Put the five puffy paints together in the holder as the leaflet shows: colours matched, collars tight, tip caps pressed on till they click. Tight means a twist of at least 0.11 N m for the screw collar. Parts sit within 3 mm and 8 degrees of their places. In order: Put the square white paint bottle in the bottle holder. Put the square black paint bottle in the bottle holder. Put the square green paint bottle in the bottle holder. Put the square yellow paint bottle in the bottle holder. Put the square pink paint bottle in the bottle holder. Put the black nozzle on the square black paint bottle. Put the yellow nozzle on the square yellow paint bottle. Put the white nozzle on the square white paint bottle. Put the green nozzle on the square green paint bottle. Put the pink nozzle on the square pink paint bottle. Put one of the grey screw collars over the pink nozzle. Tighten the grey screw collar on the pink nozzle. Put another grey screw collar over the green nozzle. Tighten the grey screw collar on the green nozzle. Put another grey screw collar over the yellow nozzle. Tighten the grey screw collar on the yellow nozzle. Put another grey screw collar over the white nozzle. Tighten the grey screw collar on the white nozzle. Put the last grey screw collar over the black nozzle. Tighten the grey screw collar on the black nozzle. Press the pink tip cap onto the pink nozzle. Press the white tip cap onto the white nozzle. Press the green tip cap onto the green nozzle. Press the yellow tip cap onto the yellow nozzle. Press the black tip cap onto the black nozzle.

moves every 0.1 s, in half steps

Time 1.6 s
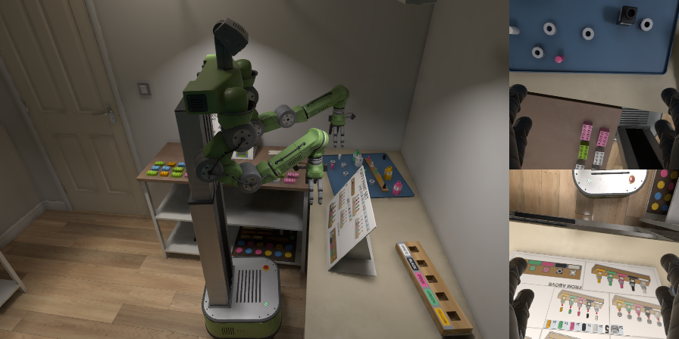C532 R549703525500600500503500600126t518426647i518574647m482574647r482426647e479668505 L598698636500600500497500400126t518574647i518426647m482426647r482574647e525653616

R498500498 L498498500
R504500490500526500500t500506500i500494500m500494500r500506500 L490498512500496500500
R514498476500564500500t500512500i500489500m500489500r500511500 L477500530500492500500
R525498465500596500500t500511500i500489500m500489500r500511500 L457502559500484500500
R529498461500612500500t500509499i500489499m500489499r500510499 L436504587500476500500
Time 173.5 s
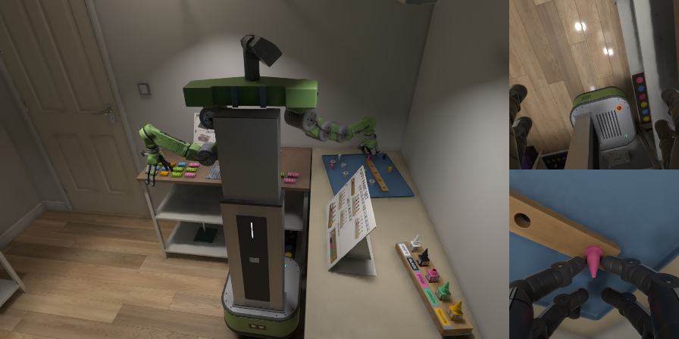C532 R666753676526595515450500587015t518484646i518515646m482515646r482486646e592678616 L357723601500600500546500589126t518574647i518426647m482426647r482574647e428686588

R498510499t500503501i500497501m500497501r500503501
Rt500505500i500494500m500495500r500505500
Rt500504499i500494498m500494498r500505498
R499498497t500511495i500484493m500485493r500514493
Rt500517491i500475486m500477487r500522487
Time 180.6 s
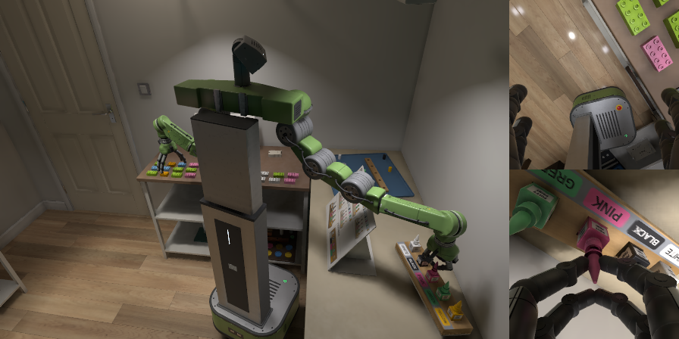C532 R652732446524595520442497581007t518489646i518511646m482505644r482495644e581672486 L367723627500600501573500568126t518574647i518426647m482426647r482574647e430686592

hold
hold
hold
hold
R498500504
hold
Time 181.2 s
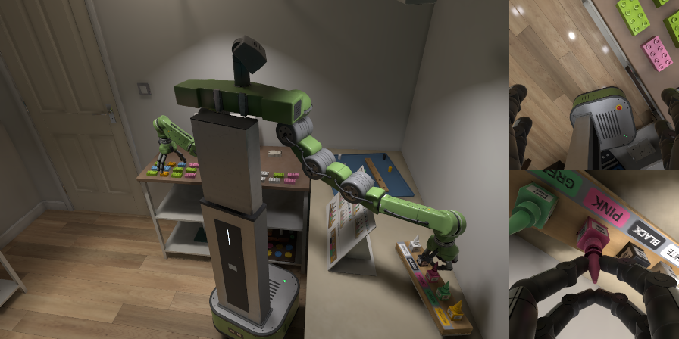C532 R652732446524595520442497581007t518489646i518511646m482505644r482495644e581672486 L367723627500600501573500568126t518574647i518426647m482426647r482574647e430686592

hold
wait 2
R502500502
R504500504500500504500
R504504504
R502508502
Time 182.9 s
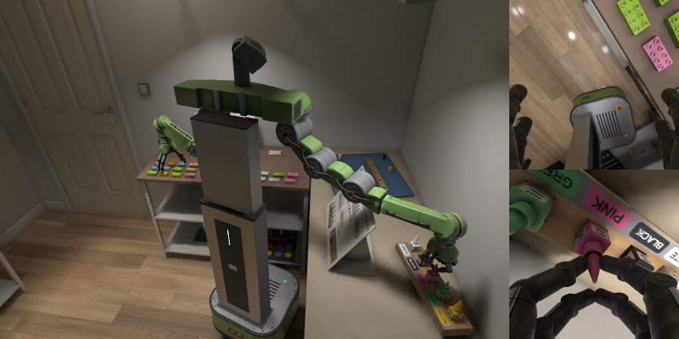C532 R653735447522595520442496581010t518487646i518513647m482507644r482494644e582671486 L367723627500600501573500568126t518574647i518426647m482426647r482574647e430686592

Rt500498500i500502500m500502500r500498500
Rt500498500i500502500m500502500r500498500
Rt500496500i500503500m500503500r500497500
R500498502t500497500m500505501r500494501
Rm500507501r500493501
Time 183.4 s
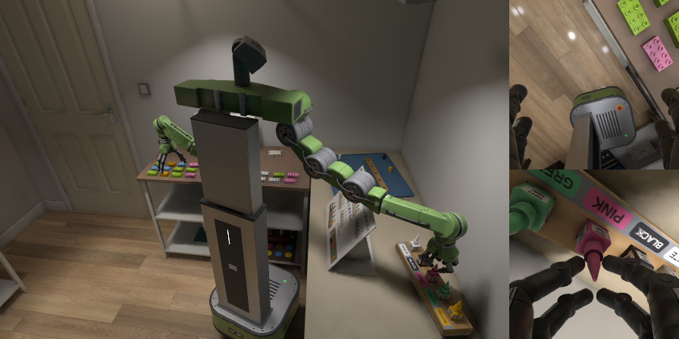C532 R653735446522595520442496581017t518483646i518516647m482510645r482490644e582671486 L367723627500600501573500568126t518574647i518426647m482426647r482574647e430686592

R500494502i500502500m500506502r500493502
R498476502t500499500m500505501
R498450502i500501500m500503501r500497501
R498420502
R496400508t500497500i500503499m500504500r500496500
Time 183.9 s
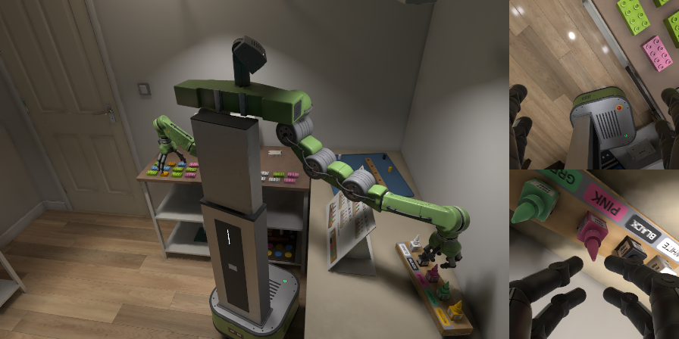C532 R653728446522595520442497581020t518482646i518518647m482517646r482483646e582669486 L367723627500600501573500568126t518574647i518426647m482426647r482574647e430686592

R494406534t500496500i500503500m500505500r500495500
R489428568500498502500i500503500m500504500
R485456604500496502500
R482474628498494502500
R480490642498492504500
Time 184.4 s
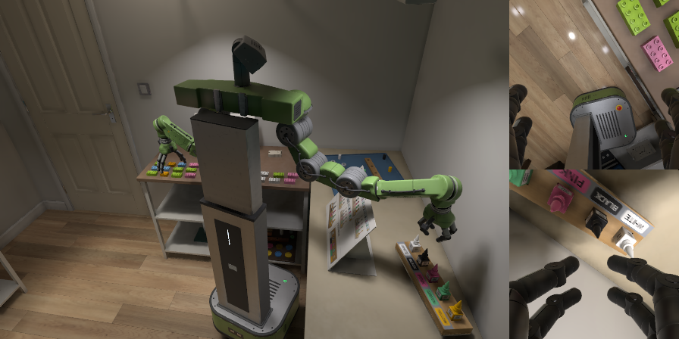C532 R650710465522596518441498581027t518478646i518521647m482521646r482478646e578674498 L367723627500600501573500568126t518574647i518426647m482426647r482574647e430686592

R480496646496488504500
R482500646496486504500
R482502644494484506500
R482500644494484506500
R482500644494484506500
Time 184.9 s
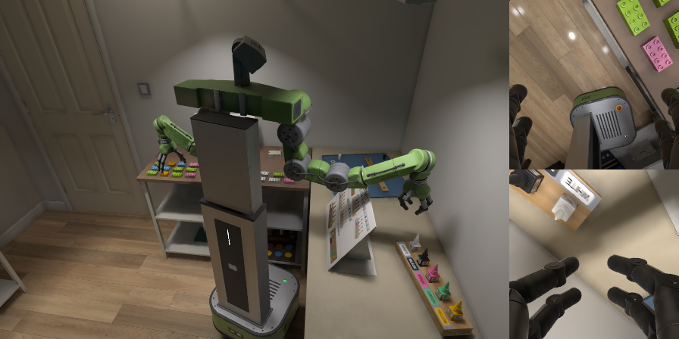C532 R646709501518597515432502573027t518478646i518521647m482521646r482478646e571681518 L367723627500600501573500568126t518574647i518426647m482426647r482574647e430686592

R482500644494484506500
R482500644494484506500
R484500642494484504500
R484502642496484504500
R484500642496484506500
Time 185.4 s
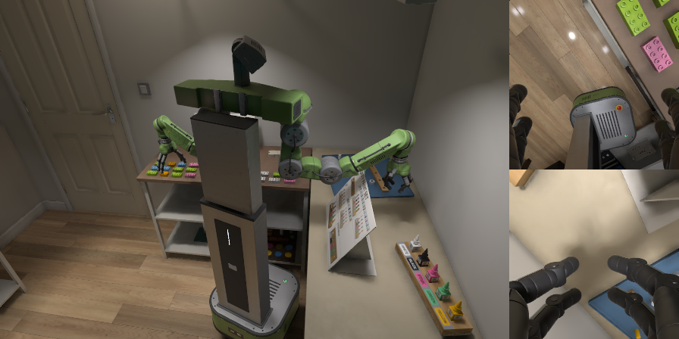C532 R643709538513599510423503564027t518478646i518521647m482521646r482478646e566683534 L367723628500600500573500568126t518574647i518426647m482426647r482574647e430686592

R482500642494484506500
R480498640494484504500
R474500640496484504500
R468498638496486506500
R464498636496486506500
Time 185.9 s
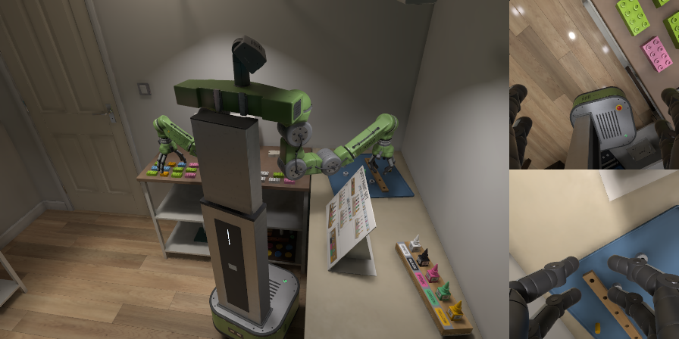C532 R637709574507600506415503552027t518478646i518521647m482521646r482478646e567680549 L367723628500600500573500568126t518574647i518426647m482426647r482574647e430686592

R462498634496484504500
R458498633496484504500
R458498633496486504500
R458500633498486504500
R460504631498488504500
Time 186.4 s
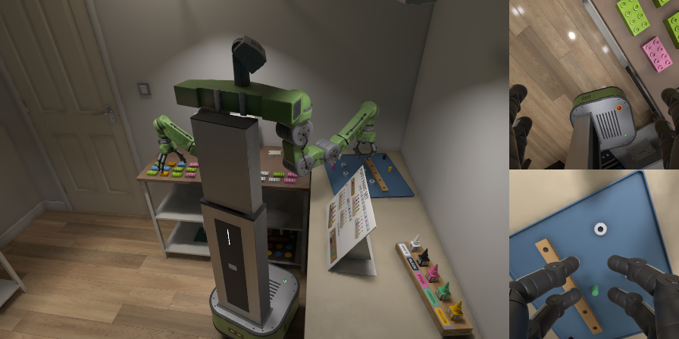C532 R627709609502600501409502541027t518478646i518521647m482521646r482478646e569676566 L367723628500600500573500568126t518574647i518426647m482426647r482574647e430686592

R460514625500490504500
R465544612500494502500
R471580592
R481610566502498500500
R487624544
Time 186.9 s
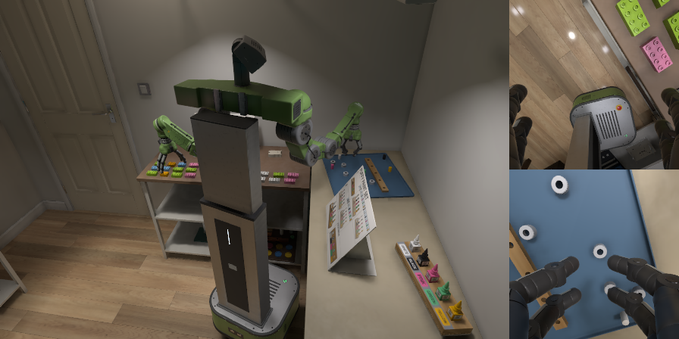C532 R620724636500600498407500536027t518478646i518521647m482521646r482478646e570683582 L367723628500600500573500568126t518574647i518426647m482426647r482574647e430686592

R494626524
R498614510
R500586502
R500556498
R502526496
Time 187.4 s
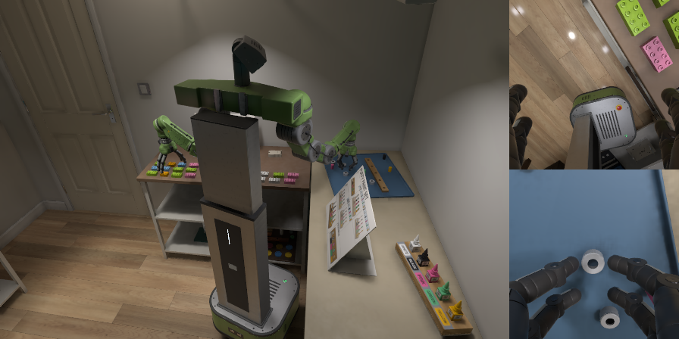C532 R618749640500600499406500535027t518478646i518521647m482521646r482478646e568690582 L367723628500600500573500568126t518574647i518426647m482426647r482574647e430686592

R502510496
hold
hold
Re498472496
hold
R500498494
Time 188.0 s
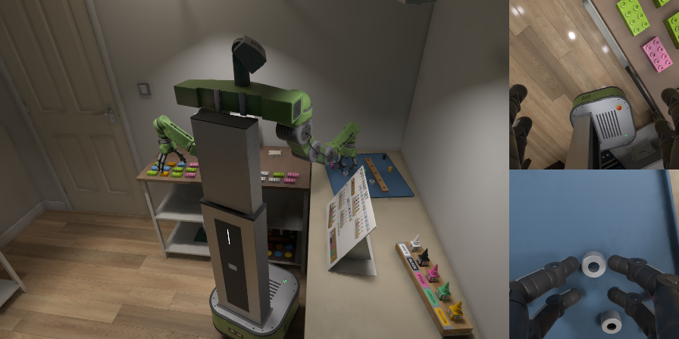C532 R619751640500600500407500536027t518478646i518521647m482521646r482478646e568691582 L367723628500600500573500568126t518574647i518426647m482426647r482574647e430686592

hold
R500498494
hold
hold
hold
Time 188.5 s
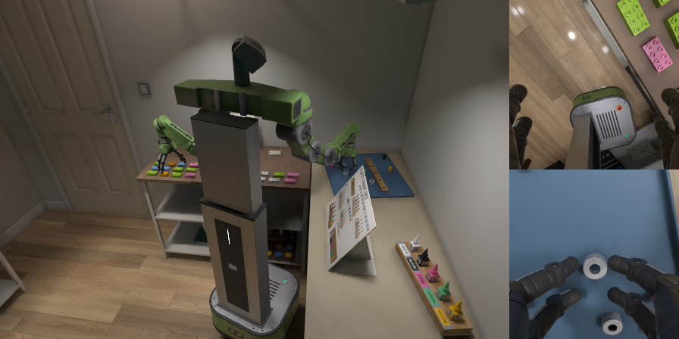C532 R619751639500600500407500536027t518478646i518521647m482521646r482478646e568691581 L367723628500600500573500568126t518574647i518426647m482426647r482574647e430686592

R500516500t500503500i500497500m500497500r500503500
R498534500i500495499m500495499r500504499
R498540500t500501500i500498500m500498500r500501500
R498532498t500504500i500495500m500496500r500504500
R500516498m500496501r500503501
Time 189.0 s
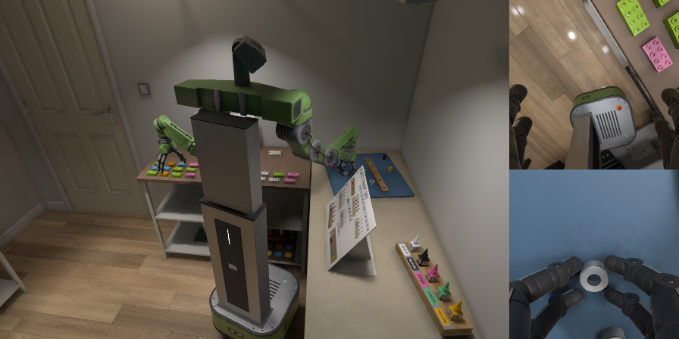C532 R619758640500600500407500536019t518482646i518517646m482518646r482482646e568691582 L367723628500600500573500568126t518574647i518426647m482426647r482574647e430686592

Rt500504500i500496500
Rt500504500i500495500m500495500r500504500
Rt500504500i500495500m500494500r500505500
Rt500504500r500505500
Rt500504500r500505500
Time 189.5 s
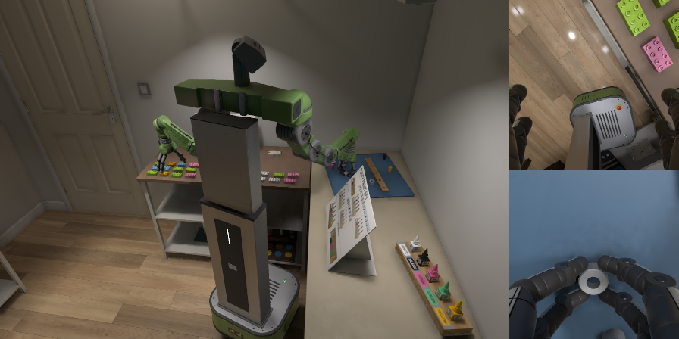C532 R619758640500600500407500536008t518487646i518511647m482511647r482487647e568692581 L367723628500600500573500568126t518574647i518426647m482426647r482574647e430686592

Rt500502499i500495498m500495498r500504498
Rt500506497i500489495m500489494r500509495
R498496498t500509495i500484492m500485492r500513493
R498476498t500508496i500487494m500488494r500512495
R500450498t500508497i500491496m500490496
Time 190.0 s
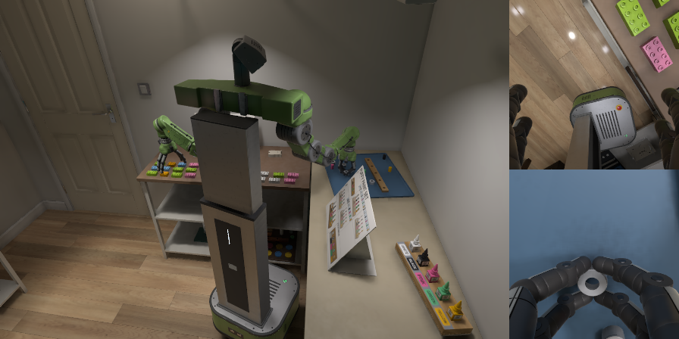C532 R619755640500600500407500536000t519490645i518506644m482507644r482491645e568692581 L367723628500600500573500568126t518574647i518426647m482426647r482574647e430686592

R502412496
R502384490
R504364484500502500500i500490496
R506362474500504500500
R511368458498506502500
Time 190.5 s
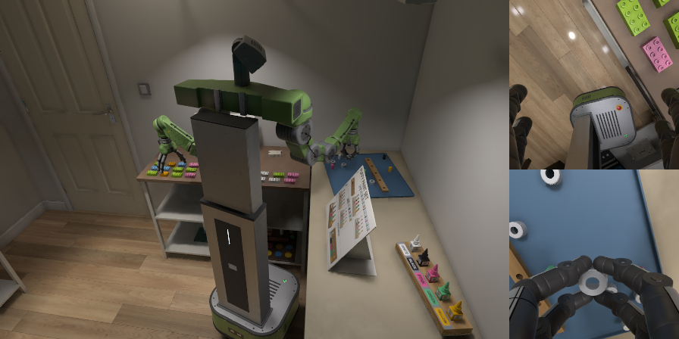C532 R620725636501600501407501537000t519491645i518507645m482507645r482491645e569687581 L367723628500600500573500568126t518574647i518426647m482426647r482574647e430686592

R517378438498506502500
R525406414498504502500
R533438392498500502500
R538470374498492502500
R540490365498484502500
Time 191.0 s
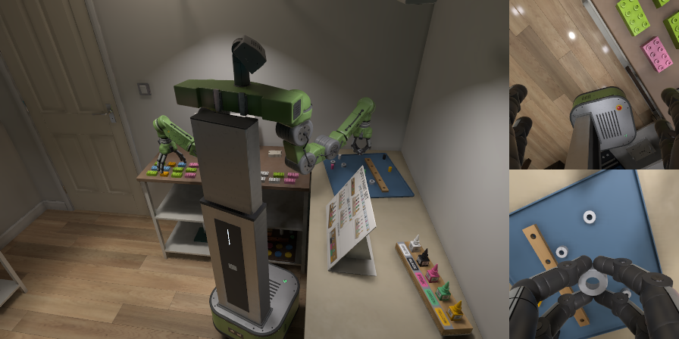C532 R627707611501600502407500536000t519491645i518507645m482507645r482491645e570674569 L367723628500600500573500568126t518574647i518426647m482426647r482574647e430686592

R542500361496474502500
R542500361496468500500
R542500363498466500500
R540500361498466500500
R536500360498466500500
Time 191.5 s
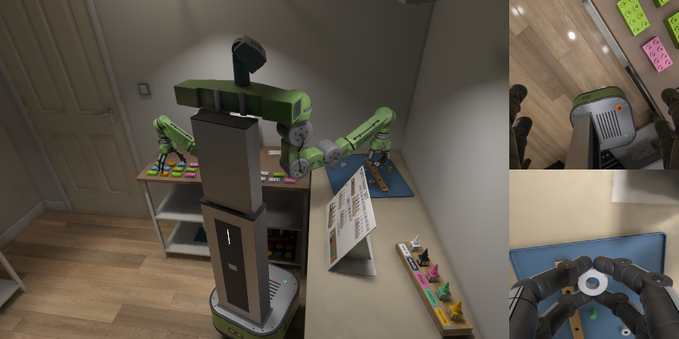C532 R637707576501600501400500509000t519491645i518507645m482507645r482491645e569672552 L367723628500600500573500568126t518574647i518426647m482426647r482574647e430686592

R530500358498468500500
R524500358498468500500
R518500358498468500500
R512500358498468500500
R510500358498468500500
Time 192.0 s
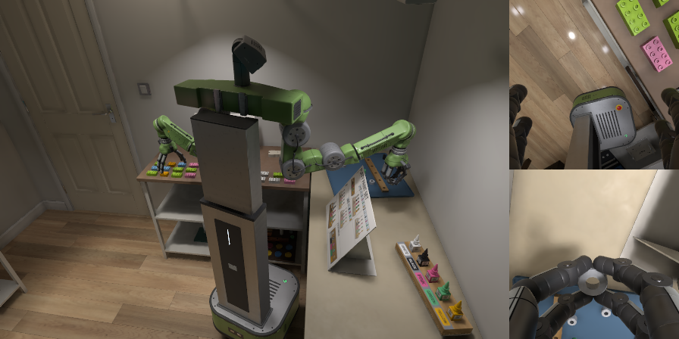C532 R642708540500600501402500480000t519491645i518507645m482507645r482491645e568669538 L367723628500600500573500568126t518574647i518426647m482426647r482574647e430686592

R510498358498468500500t499508497i501490496m501491497r501510496
R510498358498468498500i501490496m501491497r501510496
R510498358498466498500i501489495m501491496r501510496
R510500358498466500500t499507496i501489495m501490495r501510496
R512498360498464500500i501489495m501490495r501510496
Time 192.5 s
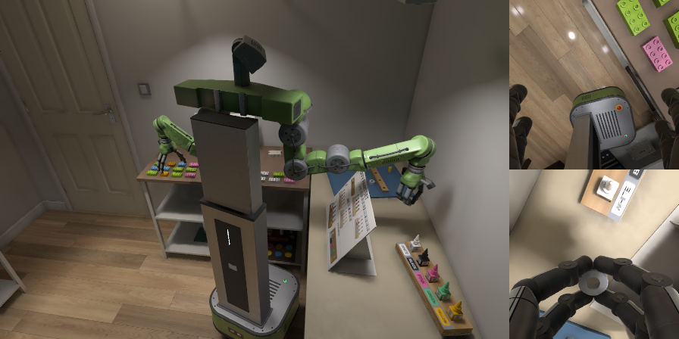C532 R644708504500600501412500452000t519491645i518507645m482507645r482491645e572664525 L367723627500600500573500568126t518574647i518426647m482426647r482574647e430686592

R512500360498464498500i501489495m501490496r501510496
R514498360498464498500i501489495m501491496r501510496e533488434
R514498360498466498500i501489495m501491496r501510496e537490430 Le500500500
R514498360498472498500i501489495m501490496r501510496
R514502360498480498500i501489495m501490496r501510496
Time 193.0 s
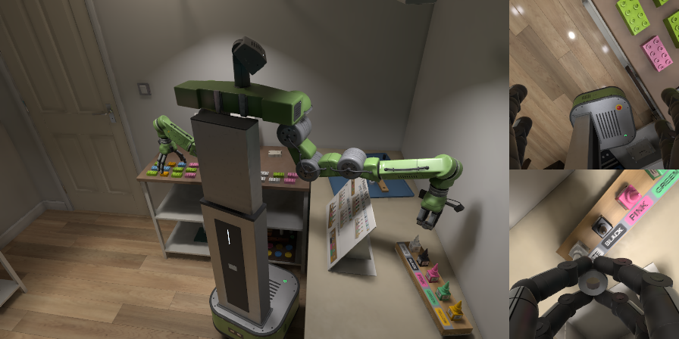C532 R647708468499600501429501429000t519491645i518507645m482507646r482491645e581659507 L368723627500600500573500568126t518574647i518426647m482426647r482574647e430686592

R514518366i502489495m502490496r502510496
R514536378i502489495m502490495r502510496
R509562412496504498500i502489495m502490495r502510496
R507576446496506496500i502489495m502490495r502510496
R502570478i502489495m502490496r502510496
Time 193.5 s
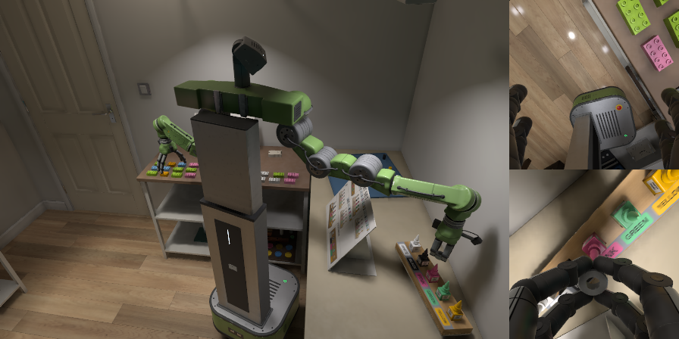C532 R649722444499600501430500429000t519491645i518507645m482507645r482491645e588656491 L367723627500600501573500568126t518574647i518426647m482426647r482574647e430686592

R502548496i502489495m502491496r502510496
R502526504i502489495m502491495r502510495
Ri502489495m502490495r502510495
Ri502489495m502490495r502510495
Ri502489495m502490496r502510496
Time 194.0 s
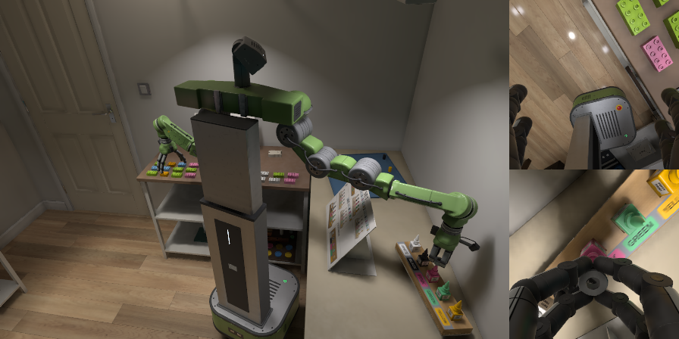C532 R650727444500600500429500429000t519491645i518507645m482507645r482491645e588660490 L367723627500600501573500568126t518574647i518426647m482426647r482574647e430686592

Ri502489495m502490496r502510496
Ri502489495m502490496r502510496
R498496504t498507497i502489495m502490495r502510496
R498496506i502489495m502490495r502510496
Ri502489495m502490495r502510496
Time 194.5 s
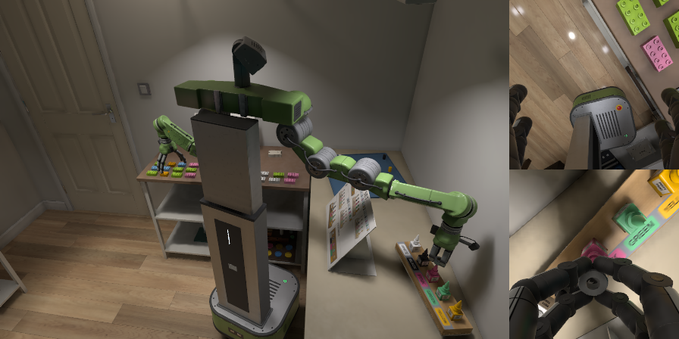C532 R650726444501600500429501429000t518491645i518507645m482507645r482491645e588661491 L367723627500600501573500568126t518574647i518426647m482426647r482574647e430686592

Ri502489495m502490495r502510496
Ri502489496m502490496r502510496
Ri502490496m502490496r502510496
R496504500i502490495m502490495r502510495
R496516500i502489495m502489495r502509496
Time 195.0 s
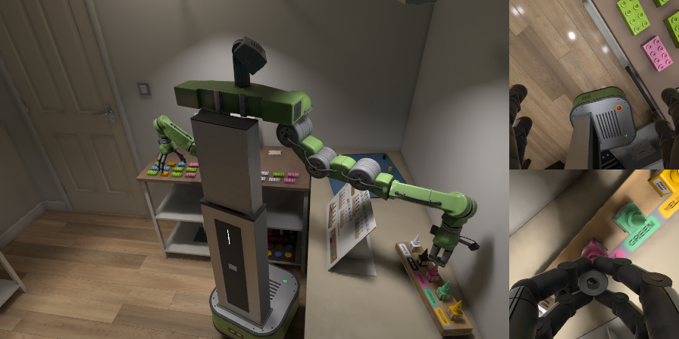C532 R649727444501600500429500429000t518491645i518507645m482507646r482491645e588661491 L367723627500600501573500568126t518574647i518426647m482426647r482574647e430686592

R496530500i502489495m502489495r502509496
R498536500i502490495m502490495r502509496
R498534500500486500500i502490495m502490495r502509496
R498528500500460500500i502490495m502490495r502509496
R498522502500438500500i502490495m502490495r502509496
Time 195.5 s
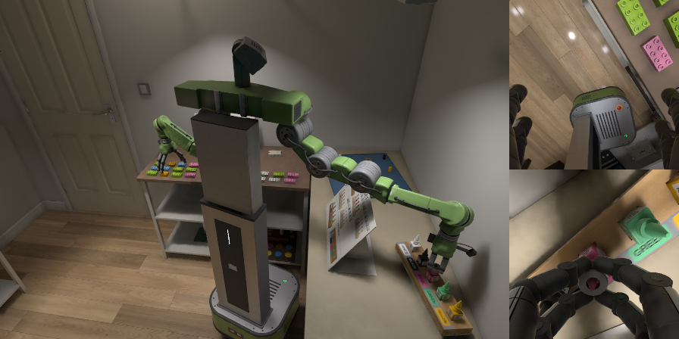C532 R649736444500600501443500418000t518491645i518507645m482507645r482491645e588663490 L368723627500600501573500568126t518574647i518426647m482426647r482574647e430686592

R498518502498428500500i502490495m502490495r502509496
R500510502498426498500i502490495m502490495r502509496
R500510502500426500500i502490496m502490496r502509496
R500504500500440500500i502490495m502490495r502509496
R500500500500468500500i502490496m502490496r502509496
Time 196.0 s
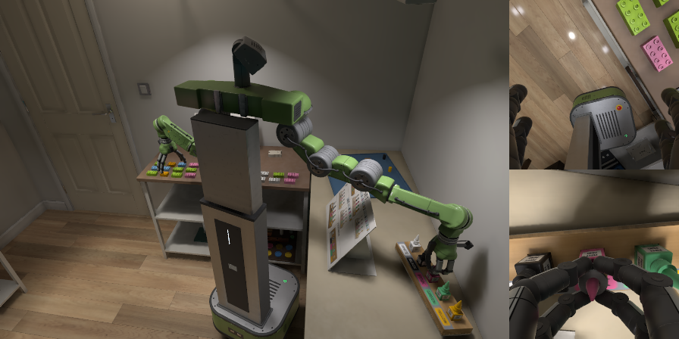C532 R650738444500600500498500400000t518491645i518507645m482507645r482491645e589661490 L368723627500600501573500568126t518574647i518426647m482426647r482574647e430686592

R498500502i502489496m502490496r502510496
Rt500506498i500488495m500489495r500511495
hold
R496500502500520500500
R496500502500566500500
R496500502500606500500t499507497i500488495m500488495r500512495
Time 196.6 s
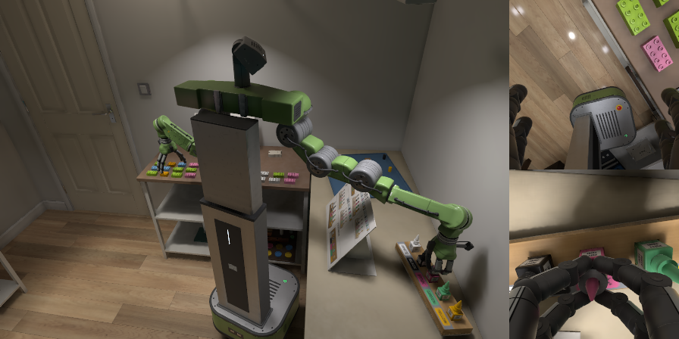C532 R649738444500600500481500402000t519491645i518507645m482506645r482491645e589662490 L367723627500600501573500568126t518574647i518426647m482426647r482574647e430686592

R498500502500622500500
R498502502500624500500
R498502502500624500500
R498502502500624500500
R498502502500622500500
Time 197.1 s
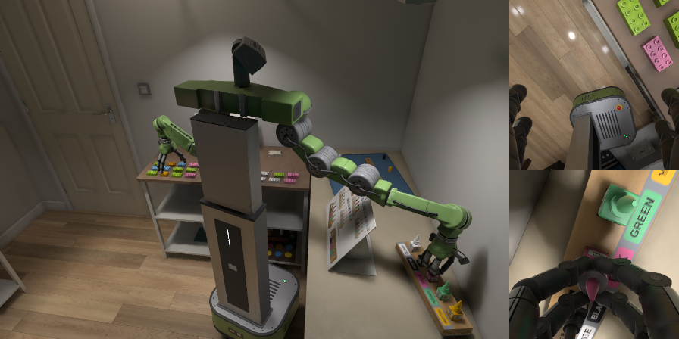C532 R649738444500600500404500472000t519491645i518507645m482506645r482491645e588668491 L367723627500600501573500568126t518574647i518426647m482426647r482574647e430686592

R498502502500622500500
R498502502500624500500
R498502502500624500500
R498502502502624500500
R498502502502624500500
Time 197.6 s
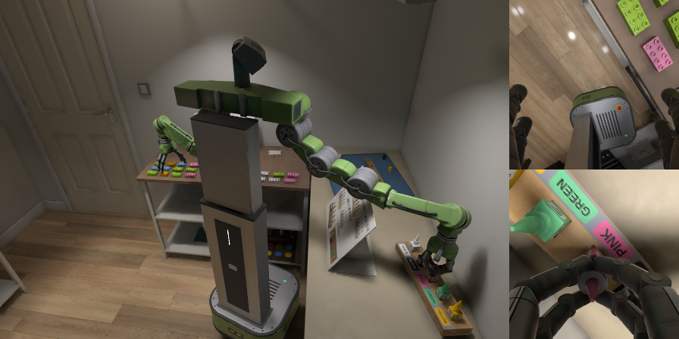C532 R649739445500600500431500572000t519491645i518506645m482506645r482491645e588671491 L367723627500600501573500568126t518574647i518426647m482426647r482574647e430686592

R498502500500624500500
R498502500500622500500
R498502502500622500500
R498502502502624500500
R498502502502624500500
